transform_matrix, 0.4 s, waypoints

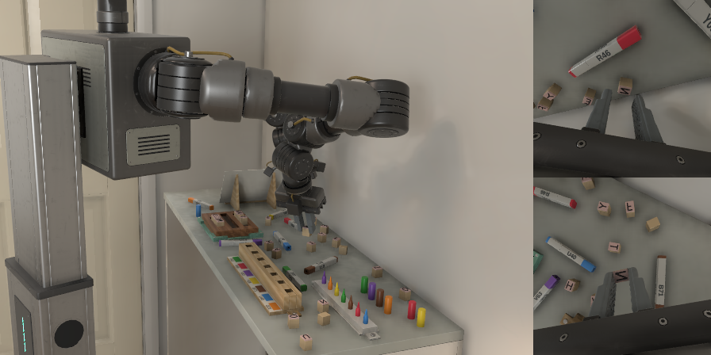R 463 -177 86, 41 17 -90, 39 -92 0, 19. L 645 10 57, 19 -29 -94, 82 57 -1, 29. Base. Camera -524 -1244 597, 60 75 -26, 78 -62 3
right matrix: 0.826 0.389 0.408 0.463 0.349 -0.921 0.173 -0.177 0.444 0.000 -0.896 0.086; gripper: 0.019
left matrix: -0.534 0.824 0.190 0.645 0.771 0.567 -0.291 0.010 -0.347 -0.009 -0.938 0.057; gripper: 0.029
base: 0.000 0.000 0.000

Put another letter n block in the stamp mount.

right matrix: 0.616 0.727 0.305 0.441 0.653 -0.687 0.319 -0.056 0.441 0.003 -0.897 0.087; gripper: 0.008
left matrix: -0.544 0.812 0.214 0.650 0.758 0.584 -0.290 0.008 -0.361 0.004 -0.933 0.045
